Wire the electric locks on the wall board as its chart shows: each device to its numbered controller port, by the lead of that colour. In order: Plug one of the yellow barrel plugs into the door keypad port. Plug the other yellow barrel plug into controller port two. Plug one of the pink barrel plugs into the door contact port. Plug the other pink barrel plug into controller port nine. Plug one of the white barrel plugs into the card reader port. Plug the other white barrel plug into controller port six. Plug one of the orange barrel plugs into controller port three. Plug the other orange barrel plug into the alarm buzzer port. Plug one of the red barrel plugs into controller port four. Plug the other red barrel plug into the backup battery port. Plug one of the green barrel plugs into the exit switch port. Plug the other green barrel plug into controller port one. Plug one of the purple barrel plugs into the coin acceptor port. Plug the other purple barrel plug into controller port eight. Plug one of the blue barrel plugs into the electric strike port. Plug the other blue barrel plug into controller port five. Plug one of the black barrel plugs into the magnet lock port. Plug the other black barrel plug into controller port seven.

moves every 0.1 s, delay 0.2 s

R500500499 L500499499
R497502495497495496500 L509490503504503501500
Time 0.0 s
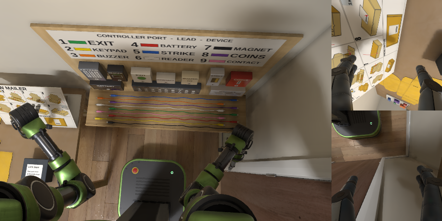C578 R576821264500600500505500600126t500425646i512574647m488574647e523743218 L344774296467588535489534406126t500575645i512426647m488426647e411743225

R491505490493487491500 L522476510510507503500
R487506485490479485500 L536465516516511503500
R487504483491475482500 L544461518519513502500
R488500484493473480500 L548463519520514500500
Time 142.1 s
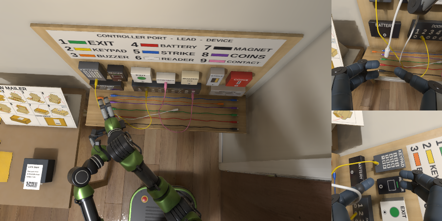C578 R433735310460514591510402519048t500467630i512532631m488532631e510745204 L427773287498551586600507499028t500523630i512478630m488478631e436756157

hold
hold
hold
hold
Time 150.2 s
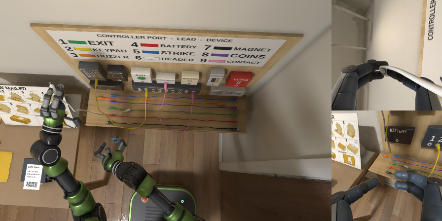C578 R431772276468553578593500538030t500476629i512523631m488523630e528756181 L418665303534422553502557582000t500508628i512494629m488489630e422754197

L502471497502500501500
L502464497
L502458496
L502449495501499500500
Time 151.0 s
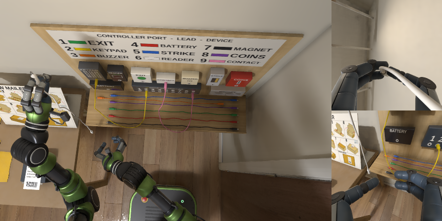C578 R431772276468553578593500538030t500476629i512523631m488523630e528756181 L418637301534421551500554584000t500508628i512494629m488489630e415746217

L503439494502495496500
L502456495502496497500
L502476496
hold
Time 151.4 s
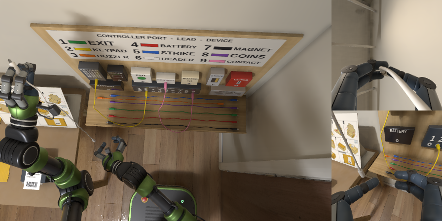C578 R431772276468553578593500538030t500476629i512523631m488523630e528756181 L418619300529419551498553585000t500508628i512494629m488489630e412738229

hold
R501499499
hold
hold
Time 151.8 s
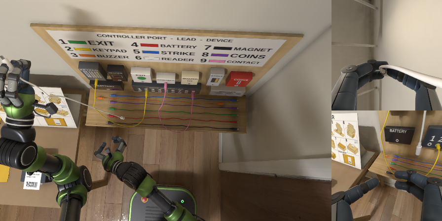C578 R431772276468553578593500538030t500476629i512523631m488523630e528756181 L418615300527418551497552585000t500508628i512494629m488489630e411734233

hold
L502499498
Lm500517487
hold
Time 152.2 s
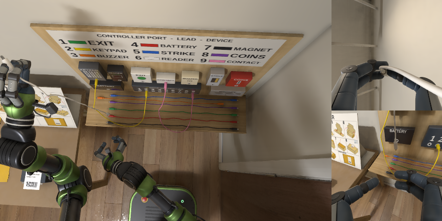C578 R431772276468553578593500538030t500476629i512523631m488523630e528756181 L418615300527418551497552585000t500508628i512494629m488489630e411734233

L502499498
hold
hold
hold
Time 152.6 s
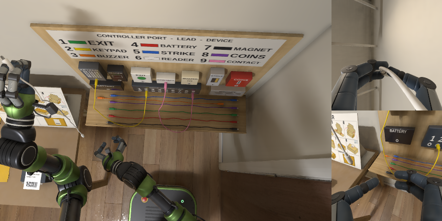C578 R431772276468553578593500538030t500476629i512523631m488523630e528756181 L418615300527418551497552585000t500508628i512494629m488489630e412734233

hold
hold
hold
hold
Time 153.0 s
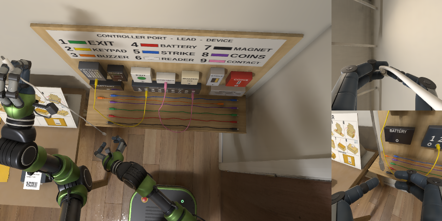C578 R431772276468553578593500538030t500476629i512523631m488523630e528756181 L418616300527418551497552585000t500508628i512494629m488489630e412734233

hold
hold
hold
hold
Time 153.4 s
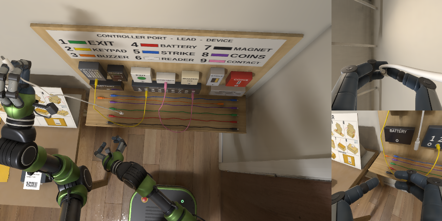C578 R431772276468553578593500538030t500476629i512523631m488523630e528756181 L418616300527418551497552585000t500508628i512494629m488489630e412734233

hold
hold
hold
Lt500491495
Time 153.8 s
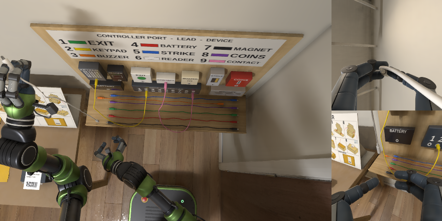C578 R431772276468553578593500538030t500476629i512523631m488523630e528756181 L418615300527418551497552585000t500508628i512494629m488489630e412734233

hold
hold
hold
hold
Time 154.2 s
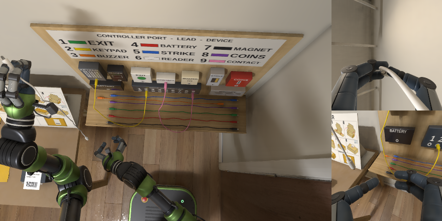C578 R431772276468553578593500538030t500476629i512523631m488523630e528756181 L418615300527418551497552585000t500508628i512495629m488489630e412734233

hold
hold
hold
hold
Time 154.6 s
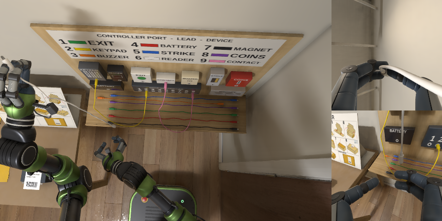C578 R431772276468553578593500538030t500476629i512523631m488523630e528756181 L418615300527418551497552585000t500508628i512495629m488489630e412734233

hold
hold
hold
hold
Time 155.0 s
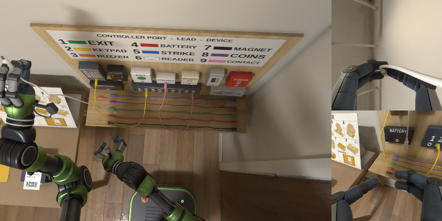C578 R431772276468553578593500538030t500476629i512523631m488523630e528756181 L418615300527418551497552585000t500508628i512495629m488489630e412734233

hold
hold
hold
hold
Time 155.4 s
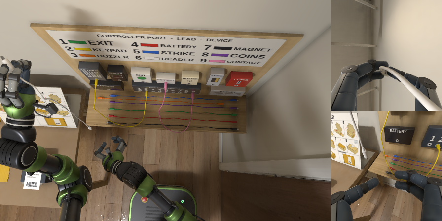C578 R431772276468553578593500538030t500476629i512523631m488523630e528756181 L418616300527418551497552585000t500508628i512495629m488489630e412734233

hold
hold
Lt500491496m500518486
hold
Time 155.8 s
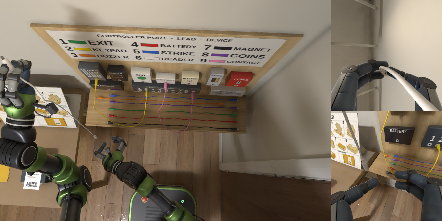C578 R431772276468553578593500538030t500476629i512523631m488523630e528756181 L418616300527418551497552585000t500508628i512495629m488489630e412734233

hold
hold
hold
hold
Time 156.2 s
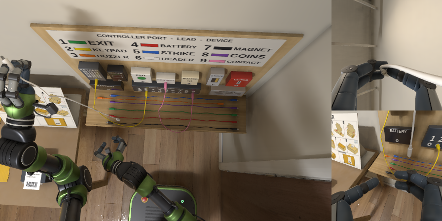C578 R431772276468553578593500538030t500476629i512523631m488523630e528756181 L418615300527418551497552585000t500508629i512495629m488489630e412734233

hold
hold
hold
hold
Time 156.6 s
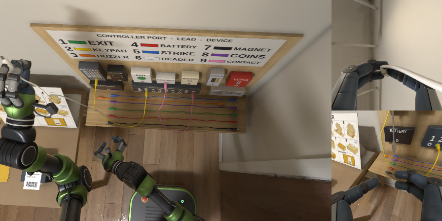C578 R431772276468553578593500538030t500476629i512523631m488523630e528756181 L418615300527418551497552585000t500508629i512495629m488489630e412734233

hold
hold
hold
hold
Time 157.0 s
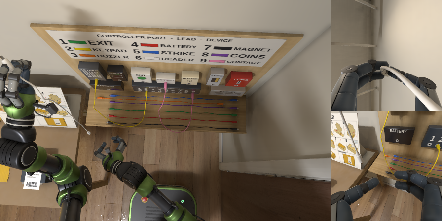C578 R431772276468553578593500538030t500476629i512523631m488523630e528756181 L418615300527418551497552585000t500509629i512495629m488489629e412734233

hold
hold
hold
hold
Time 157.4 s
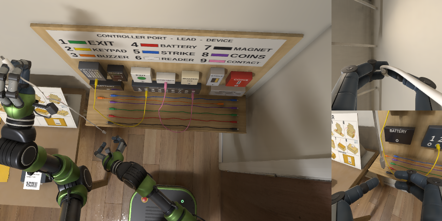C578 R431772276468553578593500538030t500476629i512523631m488523630e528756181 L418615300527418551497552585000t500509629i512495629m488489629e412734233

hold
hold
hold
hold
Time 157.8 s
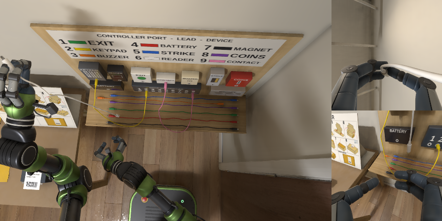C578 R431772276468553578593500538030t500476629i512523631m488523630e528756181 L418615300527418551497552585000t500509629i512495629m488489629e412734233

hold
Lt500490494m500517487
hold
hold
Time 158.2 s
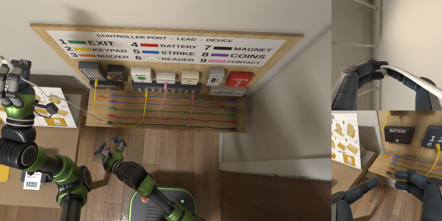C578 R431772276468553578593500538030t500476629i512523631m488523630e528756181 L418615300527418551497552585000t500509629i512495629m488489629e412734233

hold
hold
hold
hold
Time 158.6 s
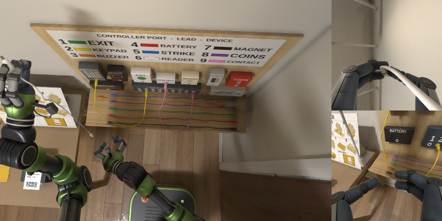C578 R431772276468553578593500538030t500476629i512523631m488523630e528756181 L418616300527418551497552585000t500508629i512495629m488489629e412734233

hold
hold
hold
hold
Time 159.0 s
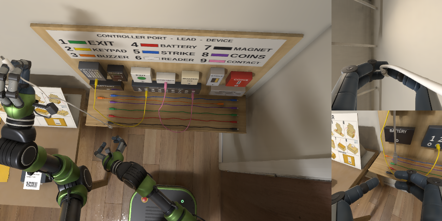C578 R431772276468553578593500538030t500476629i512523631m488523630e528756181 L418615300527418551497552585000t500508629i512495629m488489629e412734233

hold
hold
hold
hold
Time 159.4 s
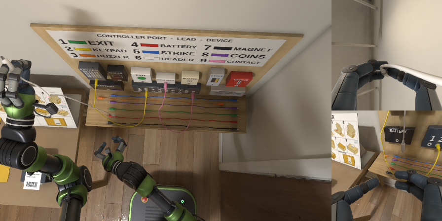C578 R431772276468553578593500538030t500476629i512523631m488523630e528756181 L418615300527418551497552585000t500508629i512495629m488489629e412734233

hold
hold
hold
hold
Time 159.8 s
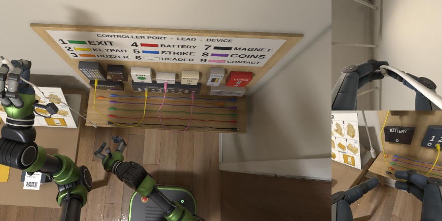C578 R431772276468553578593500538030t500476629i512523631m488523630e528756181 L418615300527418551497552585000t500508629i512495629m488489629e412734233

hold
hold
hold
hold
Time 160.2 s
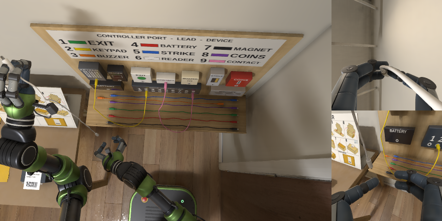C578 R431772276468553578593500538030t500476629i512523631m488523630e528756181 L418616300527418551497552585000t500508629i512495629m488489629e412734233

hold
hold
hold
hold
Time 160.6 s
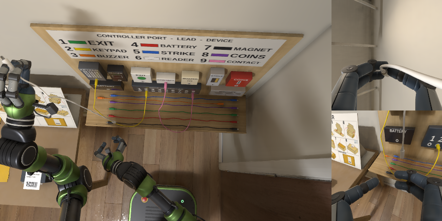C578 R431772276468553578593500538030t500476629i512523631m488523630e528756181 L418615300527418551497552585000t500508629i512495629m488489629e412734233

hold
hold
hold
hold
